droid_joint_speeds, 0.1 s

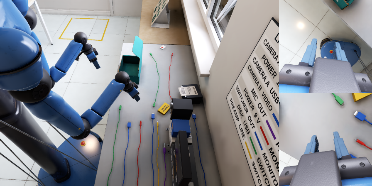R joints -27 6 105 -5 -89 14, 501 -20 854, 37 8 -93, 21 -98 0, 39. L joints 20 -12 137 6 -111 -18, 362 301 916, 26 0 -97, 0 -100 0, 41. Torso joints 676. Base. Camera 202 -679 1720, 29 59 -75, 90 -44 1

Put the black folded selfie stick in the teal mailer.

[0.01, -0.04, 0.05, 0.00, -0.01, -0.02, 0.58, 0.04, 0.00, -0.01, 0.02, 0.00, -0.03, 0.56, 0.000, 0.000, 0.000, 0.00]
